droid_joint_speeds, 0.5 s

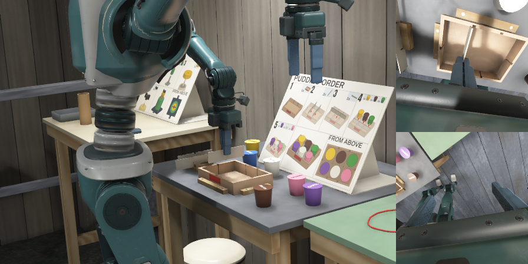R joints -11 114 21 123 -66 85 -142, 340 -339 1174, 0 0 -100, 0 -100 0, 110. L joints 75 55 -113 126 -119 68 -84, 305 206 888, -1 0 -100, 30 -95 -1, 1. Torso joints 500. Base. Camera -132 -1571 1367, 19 96 -22, 98 -21 -6

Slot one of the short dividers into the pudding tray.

[0.00, 0.00, 0.00, 0.00, 0.00, 0.00, 0.00, 0.00, -0.06, -0.45, 0.06, -0.26, 0.04, 0.01, 0.20, 1.00, 0.000, 0.000, 0.000, 0.000]
